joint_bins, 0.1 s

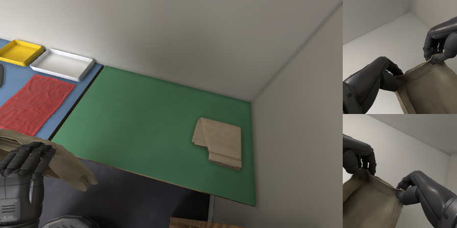R joints 40 45 -29 131 11 -34 50, 491 -112 505, 80 49 -35, 31 17 94, 0, tips 16 43 122, 21 57 125, 3 54 125, -12 51 122, -27 53 109. L joints 48 10 -52 130 -35 -79 47, 471 3 505, 93 -11 -35, -35 2 -94, 1, tips 15 -39 124, 20 -56 126, 4 -54 125, -12 -48 122, -28 -50 109. Torso joints 377. Base. Camera 499 -410 885, 52 15 -84, 44 -89 11

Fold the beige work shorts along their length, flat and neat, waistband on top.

116 127 128 127 123 132 127 0 128 128 128 128 128 128 128 128 128 128 128 128 128 128 128 117 131 125 128 122 132 134 0 128 128 128 128 128 128 128 128 128 128 128 128 128 128 128 128 128 128 128
